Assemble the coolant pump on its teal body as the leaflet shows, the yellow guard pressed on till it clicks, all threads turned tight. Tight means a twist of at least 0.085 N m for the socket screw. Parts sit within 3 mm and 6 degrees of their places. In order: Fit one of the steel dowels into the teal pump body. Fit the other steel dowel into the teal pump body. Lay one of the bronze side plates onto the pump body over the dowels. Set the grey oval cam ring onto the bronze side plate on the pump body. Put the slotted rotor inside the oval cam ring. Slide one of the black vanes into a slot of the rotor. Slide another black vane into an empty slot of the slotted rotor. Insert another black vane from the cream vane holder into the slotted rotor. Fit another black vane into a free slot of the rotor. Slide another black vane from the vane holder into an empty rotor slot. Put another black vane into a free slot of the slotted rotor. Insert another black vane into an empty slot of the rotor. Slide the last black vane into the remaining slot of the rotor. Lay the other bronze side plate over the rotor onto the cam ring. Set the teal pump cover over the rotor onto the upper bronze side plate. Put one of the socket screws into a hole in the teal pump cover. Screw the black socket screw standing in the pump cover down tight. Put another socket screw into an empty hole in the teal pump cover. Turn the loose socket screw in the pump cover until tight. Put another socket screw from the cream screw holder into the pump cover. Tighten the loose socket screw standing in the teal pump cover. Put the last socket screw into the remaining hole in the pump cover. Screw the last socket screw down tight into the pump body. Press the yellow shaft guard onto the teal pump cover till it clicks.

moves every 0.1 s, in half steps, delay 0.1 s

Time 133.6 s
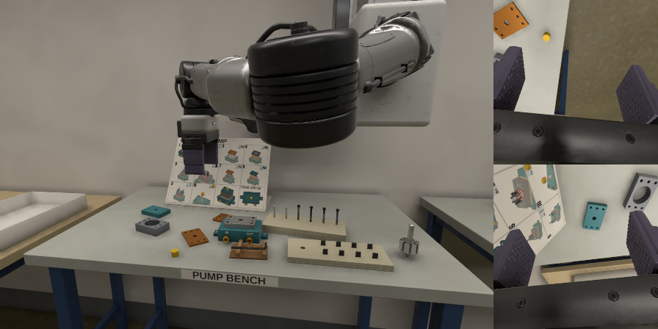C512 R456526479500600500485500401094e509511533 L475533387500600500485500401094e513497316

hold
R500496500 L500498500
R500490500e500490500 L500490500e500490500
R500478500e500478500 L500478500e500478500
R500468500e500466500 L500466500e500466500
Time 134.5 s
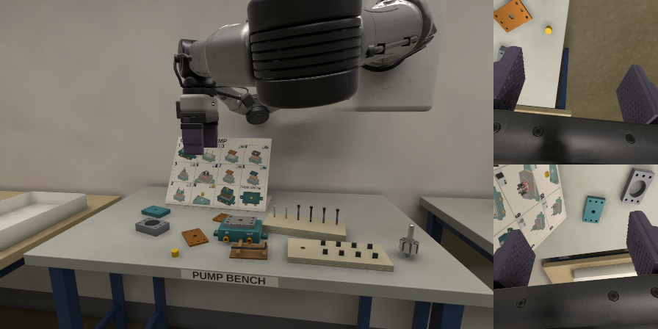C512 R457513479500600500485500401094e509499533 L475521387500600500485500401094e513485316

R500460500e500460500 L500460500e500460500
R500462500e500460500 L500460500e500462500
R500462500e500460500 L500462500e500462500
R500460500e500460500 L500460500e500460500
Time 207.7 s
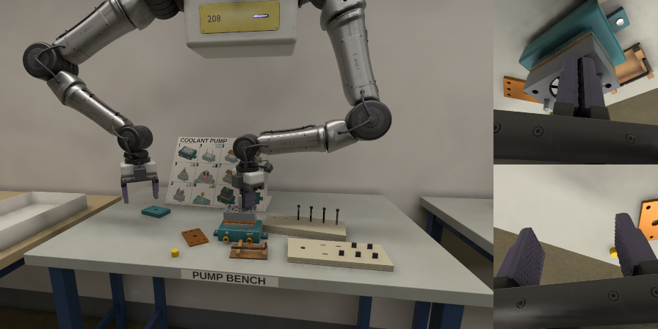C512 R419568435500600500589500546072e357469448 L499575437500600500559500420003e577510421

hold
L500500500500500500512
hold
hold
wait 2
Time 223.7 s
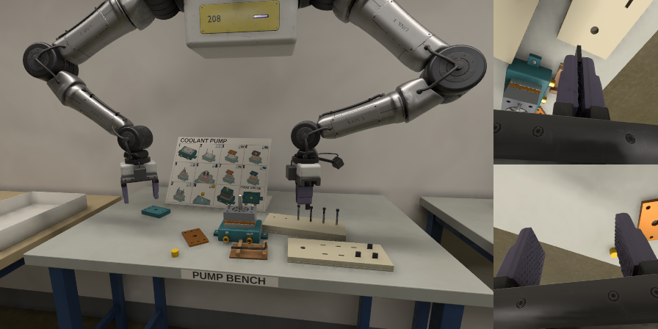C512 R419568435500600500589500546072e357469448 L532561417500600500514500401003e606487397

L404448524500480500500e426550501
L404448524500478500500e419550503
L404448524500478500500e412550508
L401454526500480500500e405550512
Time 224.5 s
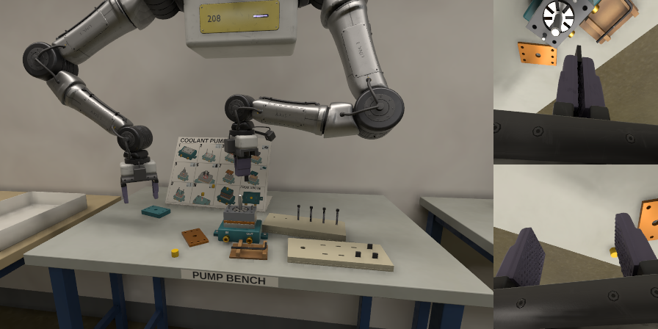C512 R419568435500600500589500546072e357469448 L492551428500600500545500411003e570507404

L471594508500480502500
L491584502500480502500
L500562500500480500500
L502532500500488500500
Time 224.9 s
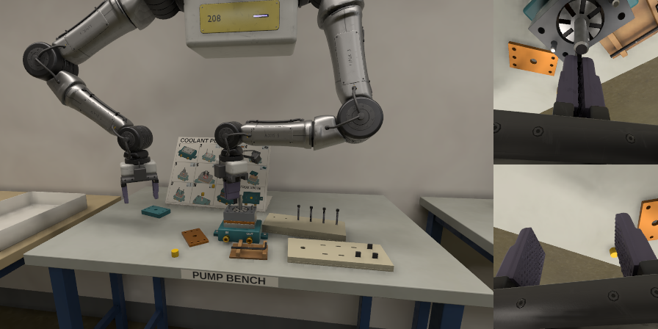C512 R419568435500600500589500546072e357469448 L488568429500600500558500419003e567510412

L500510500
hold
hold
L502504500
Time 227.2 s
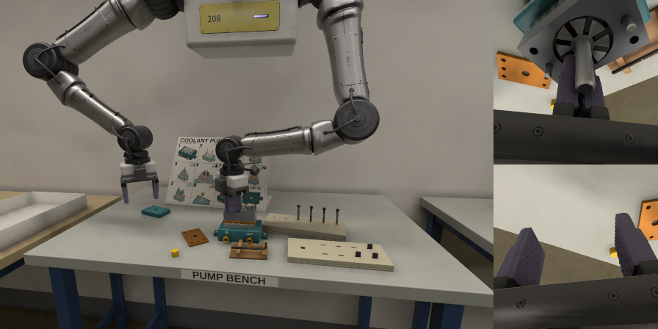C512 R419568435500600500589500546072e357469448 L488575429500600500559500419010e566510413

hold
hold
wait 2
L500488500
L500474500
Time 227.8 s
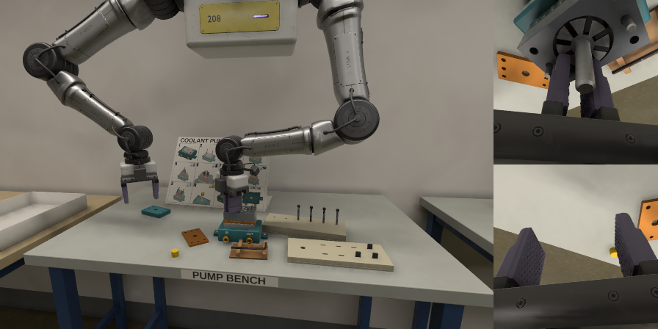C512 R419568435500600500589500546072e357469448 L488575429500600500559500419015e566510412

L500462498
L502452499
L507434497500508500500
L514420495500518500500e514486468
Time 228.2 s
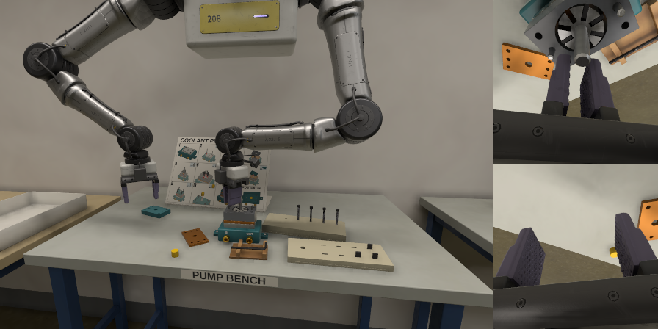C512 R419568435500600500589500546072e357469448 L488565429500600500559500419015e568510411

L539426485500522500500e533478458
L564446474500522500500e557472458
L584482469500520498500e577466463
L590512466500522498500
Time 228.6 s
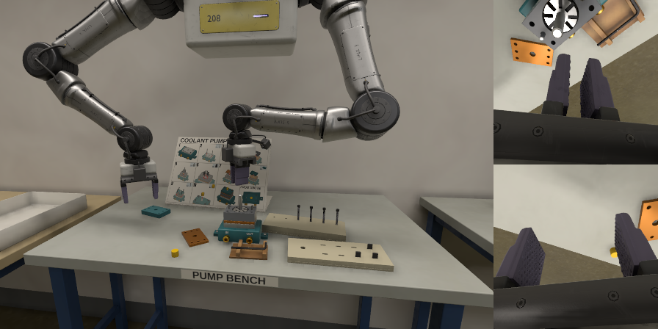C512 R419568435500600500589500546072e357469448 L498551425499600500545500411015e579504402

L590534466500522500500
L588542466500522500500
L588544466500522500500
L589544464500520500500
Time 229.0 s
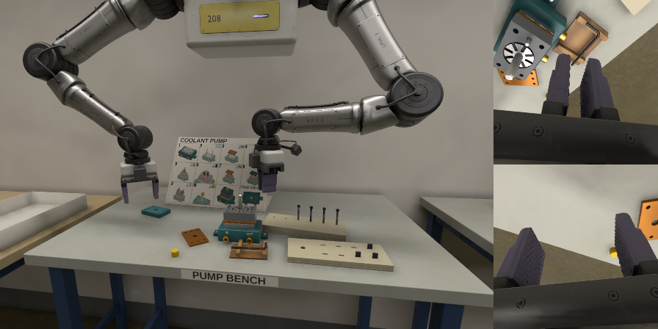C512 R419568435500600500589500546072e357469448 L517559417500600500530500405015e597494398

L590544466500520500500e562452488
L588542467500522500500
L586544465500522500500
L586544465500520500500
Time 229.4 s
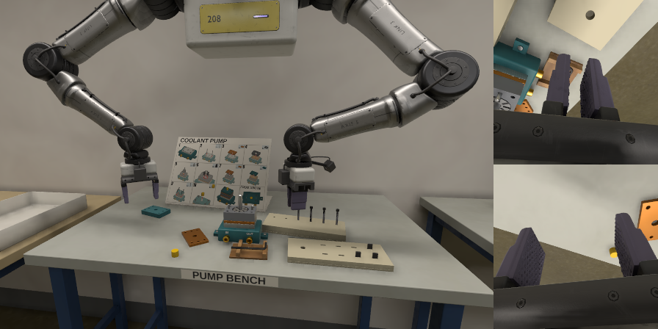C512 R419568435500600500589500546072e357469448 L536568410500600500514500401015e610484397

L586544465500520500500
L586544465500522500500
L584546469500522498500e522472493
L575546471500520500500e513480491
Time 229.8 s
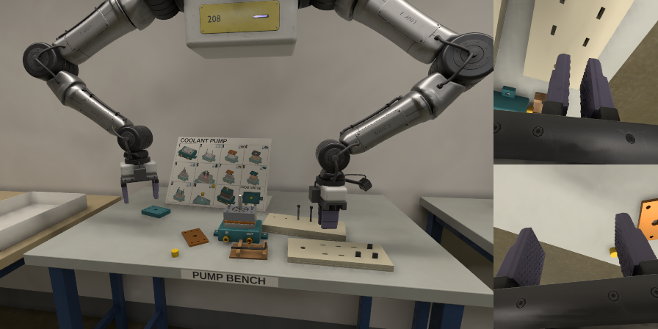C512 R419568435500600500589500546072e357469448 L555578402500600500499500400015e616477396

L555542478500520500500
L536534488500520500500
L515520495500512500500
L505506497
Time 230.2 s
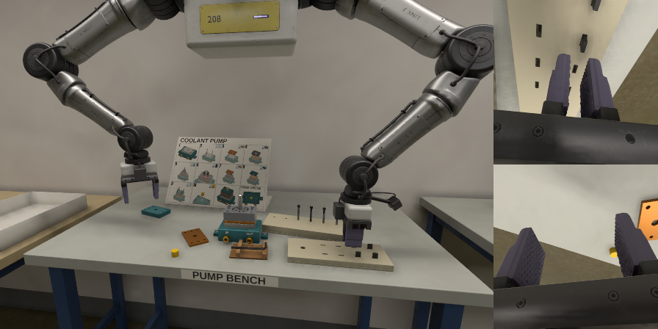C512 R419568435500600500589500546072e357469448 L566586398500600500484500401015e617476395

hold
hold
L499504498
L499510496500502500500
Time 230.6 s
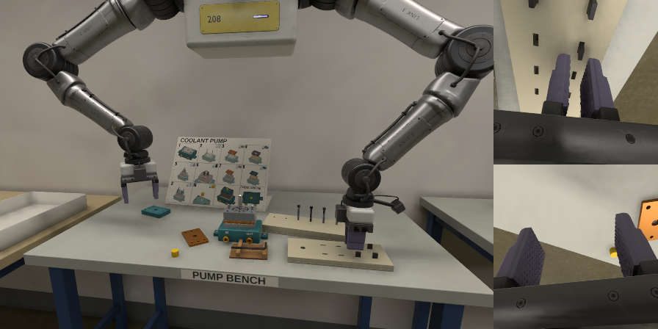C512 R419568435500600500589500546072e357469448 L566587398500600500484500401015e616477395

L499514496
L499514498
L500514500
L500512502
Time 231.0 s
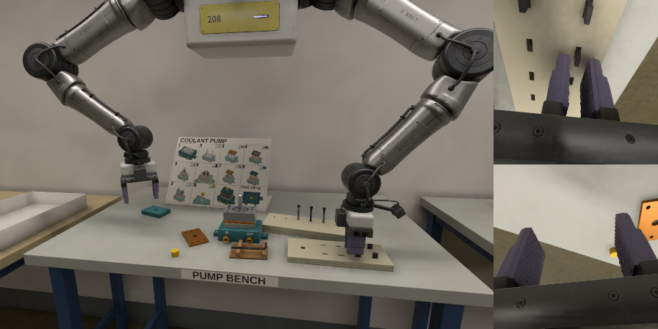C512 R419568435500600500589500546072e357469448 L565590397500600500483500401015e615478395

L500508500
hold
hold
L500500500500500500485
hold
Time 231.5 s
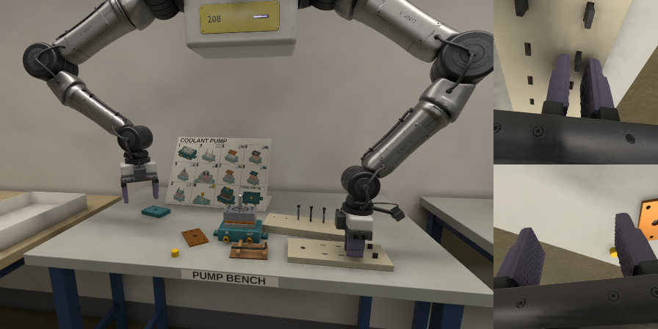C512 R419568435500600500589500546072e357469448 L565591397500600500483500401015e614479395

hold
hold
hold
hold
hold
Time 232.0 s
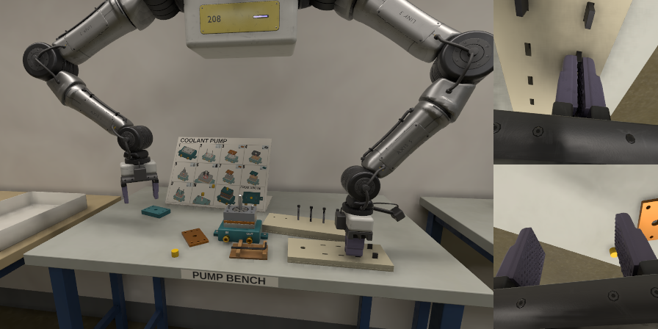C512 R419568435500600500589500546072e357469448 L565591397500600500483500401003e614479395

hold
L500492500
L500482500
L500474500
L498466501
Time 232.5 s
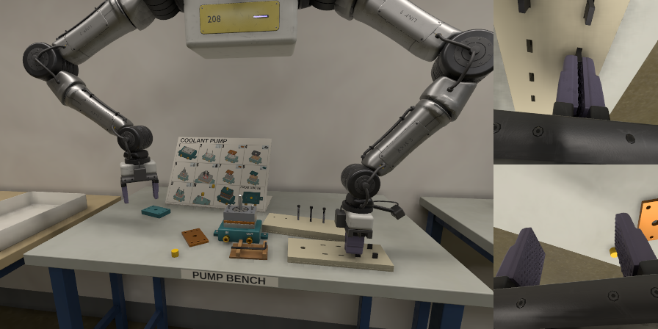C512 R419568435500600500589500546072e357469448 L565588397500600500483500401003e616477395

L479450511500506500500
L458438523500514500500
L437434532500516500500
L427434540500516500500e481506483
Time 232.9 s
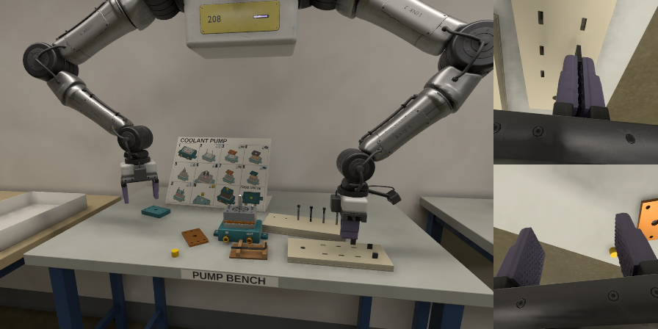C512 R419568435500600500589500546072e357469448 L559577400500600500477500403003e618474394

L420436543500518500500
L418438544500518500500
L417438546500518500500
L419438545500518500500
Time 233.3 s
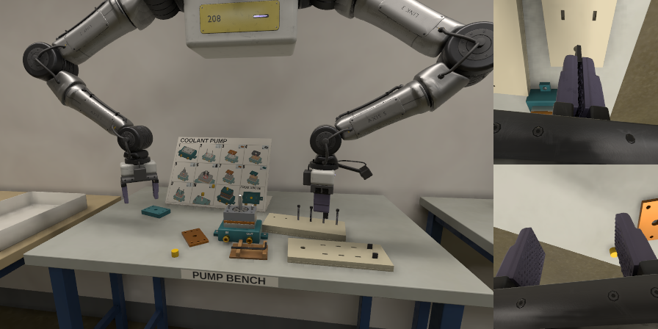C512 R419568435500600500589500546072e357469448 L542563410500600500465500406003e610479390

L418438544500518500500
L418438544500516500500e426538476
L418438544500516500500e415540476
L420438543500516498500e408540480
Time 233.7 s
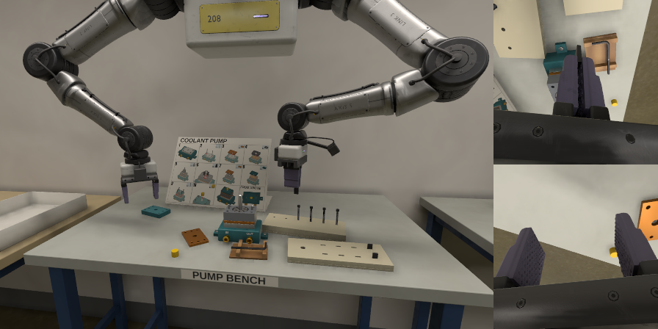C512 R419568435500600500589500546072e357469448 L525549419500600499453499412003e595487385

L419440545502518499500e400542487
L418440544502518500500e393540493
L418448544500516500500e387538500
L415462546500516500500
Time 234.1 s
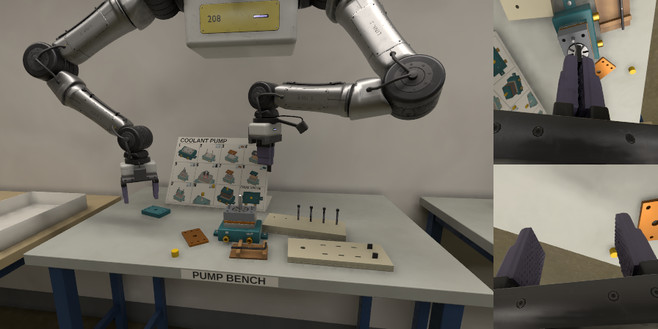C512 R419568435500600500589500546072e357469448 L507536429500600500442500419003e572495384

L422508541500518500500
L436556534500518500500
L457590525500516502500
L474604514501516502500
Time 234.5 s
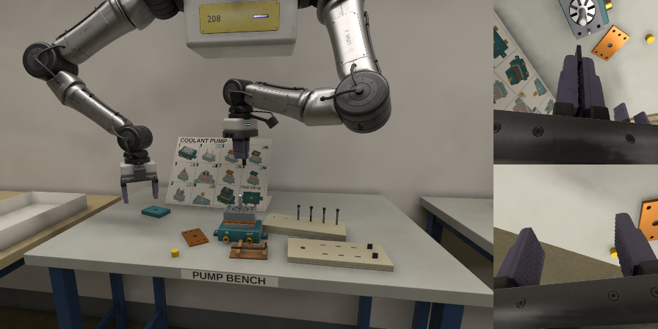C512 R419568435500600500589500546072e357469448 L492541437500600500432500427003e556501389

L488608505500516500500
L495604503500516500500
L500584502500518502500
L502560500500516502500
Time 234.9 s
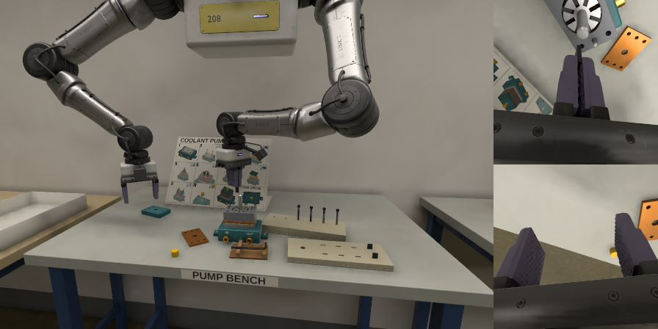C512 R419568435500600500589500546072e357469448 L489563439500600500423500436003e554503392

L500532498502510500500
hold
L500500498500500500500
hold
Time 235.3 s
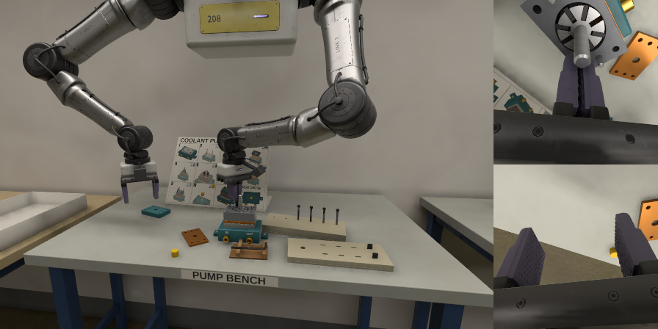C512 R419568435500600500589500546072e357469448 L489569439500600500420500441003e554503392

hold
L500504500
L502508500
hold
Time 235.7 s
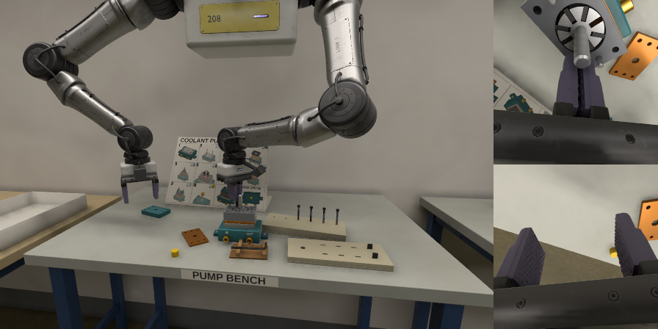C512 R419568435500600500589500546072e357469448 L489570439500600500420500440003e554503393

L500504500
L500504500
L500504500e495498497
L500504500
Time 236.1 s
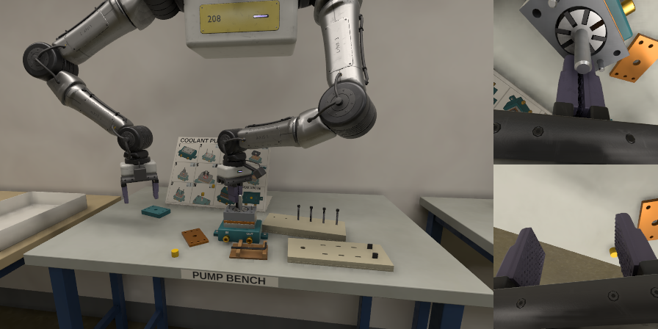C512 R419568435500600500589500546072e357469448 L489571439500600500420500440003e553503393

L500502500500502500500
hold
hold
L500508500
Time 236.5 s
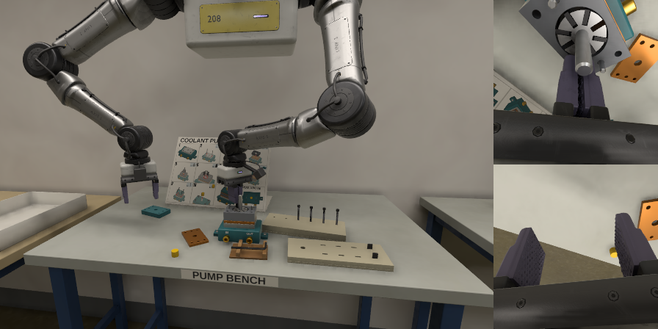C512 R419568435500600500589500546072e357469448 L489571439500600500419500441003e553503392

L500516500
L500518500
L500514500
L500510500
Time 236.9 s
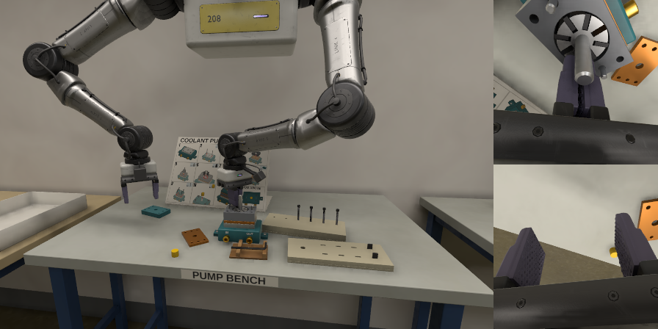C512 R419568435500600500589500546072e357469448 L489574439500600500419500441003e553504393

hold
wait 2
L500500498500500500512
hold
hold
